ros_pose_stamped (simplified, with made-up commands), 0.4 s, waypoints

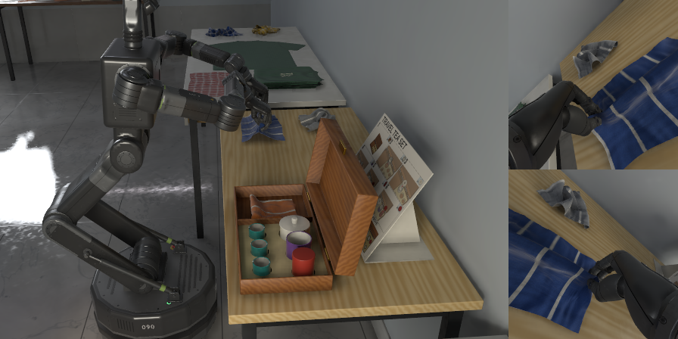R 467 156 55, 0 0 -100, 100 -4 0, 0, tips 19 50 120, 24 59 127, 5 50 124, -10 43 56, -22 42 51. L 476 375 57, 0 0 -100, -100 5 0, 0, tips 14 -34 125, 24 -47 125, 6 -48 125, -10 -43 56, -22 -42 51. Base. Camera 316 -1826 870, 5 89 -45, 100 -7 -1
right_pose: {position: {x: 0.4671, y: 0.1564, z: 0.0554}, orientation: {x: 0.721, y: 0.692, z: 0.000, w: 0.002}}
right_gripper: {position: 0.0000}
right_thumb: {thumb_x: 0.0188, thumb_y: 0.0497, thumb_z: 0.1196}
right_index: {index_x: 0.0240, index_y: 0.0590, index_z: 0.1267}
right_middle: {middle_x: 0.0055, middle_y: 0.0503, middle_z: 0.1238}
right_ring: {ring_x: -0.0104, ring_y: 0.0426, ring_z: 0.0558}
right_little: {little_x: -0.0219, little_y: 0.0418, little_z: 0.0511}
left_pose: {position: {x: 0.4758, y: 0.3748, z: 0.0569}, orientation: {x: 0.691, y: -0.723, z: 0.001, w: 0.001}}
left_gripper: {position: 0.0000}
left_thumb: {thumb_x: 0.0142, thumb_y: -0.0340, thumb_z: 0.1247}
left_index: {index_x: 0.0242, index_y: -0.0470, index_z: 0.1246}
left_middle: {middle_x: 0.0064, middle_y: -0.0485, middle_z: 0.1253}
left_ring: {ring_x: -0.0099, ring_y: -0.0433, ring_z: 0.0555}
left_little: {little_x: -0.0218, little_y: -0.0420, little_z: 0.0509}
base: {forward: 0.0000, left: 0.0000, turn_left: 0.000}

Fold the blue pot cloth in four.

right_pose: {position: {x: 0.4679, y: 0.1564, z: 0.0597}, orientation: {x: 0.722, y: 0.692, z: 0.000, w: 0.002}}
right_thumb: {thumb_x: 0.0204, thumb_y: 0.0751, thumb_z: 0.1040}
right_index: {index_x: 0.0191, index_y: 0.0329, index_z: 0.1146}
right_middle: {middle_x: 0.0045, middle_y: 0.0347, middle_z: 0.1142}
right_ring: {ring_x: -0.0106, ring_y: 0.0425, ring_z: 0.0560}
right_little: {little_x: -0.0213, little_y: 0.0414, little_z: 0.0515}
left_pose: {position: {x: 0.4767, y: 0.3748, z: 0.0608}, orientation: {x: 0.690, y: -0.724, z: 0.001, w: 0.001}}
left_thumb: {thumb_x: 0.0208, thumb_y: -0.0777, thumb_z: 0.1012}
left_index: {index_x: 0.0160, index_y: -0.0277, index_z: 0.1145}
left_middle: {middle_x: 0.0035, middle_y: -0.0285, middle_z: 0.1122}
left_ring: {ring_x: -0.0103, ring_y: -0.0429, ring_z: 0.0556}
left_little: {little_x: -0.0210, little_y: -0.0411, little_z: 0.0516}
base: {forward: 0.0000, left: -0.0002, turn_left: 0.000}
